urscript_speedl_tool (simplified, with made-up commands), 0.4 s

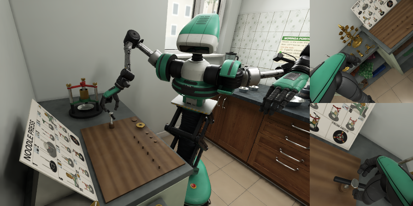R -240 401 823, 0 100 0, -95 0 -31, 40, tips 15 20 124, 24 74 125, 6 74 125, -10 40 66, -21 39 60. L 447 218 519, 0 100 -1, 90 1 43, 96, tips 15 12 123, 21 -106 124, 4 -106 125, -13 -107 122, -28 -104 102. Base. Camera 539, 2 39 92, 100 -5 0

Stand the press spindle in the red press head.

right: speedl(in_tool([0.000, -0.002, 0.066, 0.00, 0.00, 0.00]), a=5)
right: rq_move(194)
right: set_thumb([0.000, 0.024, 0.000])
right: set_index([0.000, -0.024, 0.000])
right: set_middle([0.000, -0.024, 0.000])
right: set_ring([0.000, 0.000, 0.000])
right: set_little([0.000, 0.000, 0.000])
left: speedl(in_tool([0.000, 0.000, 0.000, 0.00, 0.00, 0.00]), a=5)
left: rq_move(0)
left: set_thumb([0.000, 0.000, 0.000])
left: set_index([0.000, 0.000, 0.000])
left: set_middle([0.000, 0.000, 0.000])
left: set_ring([0.000, 0.000, 0.000])
left: set_little([0.000, 0.000, 0.000])
set_base([0.000, 0.000, 0.000])
